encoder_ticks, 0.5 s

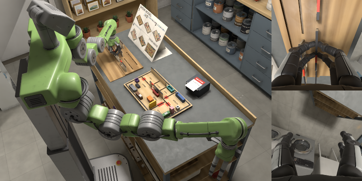R joints 26 52 38 18 128 137 62, 624 -464 299, 0 0 -100, 76 64 0, 126, tips 18 -74 147, 18 74 147, -18 74 147, -18 -74 147. L joints 66 34 31 21 32 -104 -18, 315 713 73, 0 0 -100, -97 -26 0, 1, tips 18 7 146, 18 -9 146, -18 -9 146, -18 7 146. Torso joints 796. Base. Camera 244 -926 1353, 8 68 -73, 97 -21 -10
2349,2643,2475,2248,3510,3607,2751,126,18,-74,147,18,74,147,-18,74,147,-18,-74,147,2795,2437,2396,2289,2417,869,1842,1,18,7,146,18,-9,146,-18,-9,146,-18,7,146,796,0,0,2048

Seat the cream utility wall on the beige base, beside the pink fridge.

2349,2641,2451,2281,3502,3618,2742,126,18,-74,147,18,74,147,-18,74,147,-18,-74,147,2748,2258,2608,2406,2532,649,2005,0,18,-4,140,18,8,137,-18,8,137,-18,-11,136,800,0,0,2048
